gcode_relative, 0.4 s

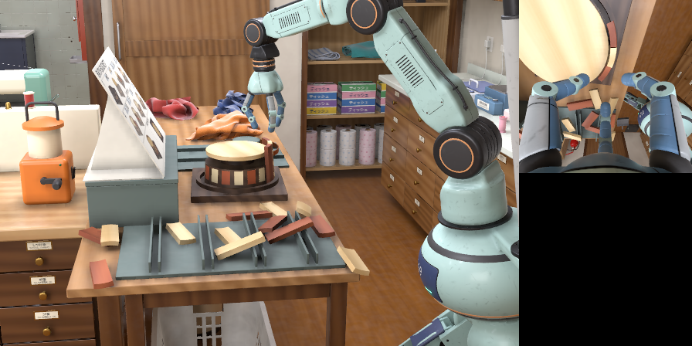R 392 -364 192, -6 -1 -100, -95 31 6, 54, tips 0 -35 146, 31 17 147, -30 17 146. Base. Camera 489 1480 633, -4 -95 -30, -100 4 0

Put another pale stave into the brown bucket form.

G91 G1 X0.0 Y0.4 Z2.4 A0.0 B0.0 C0.0 S54.5
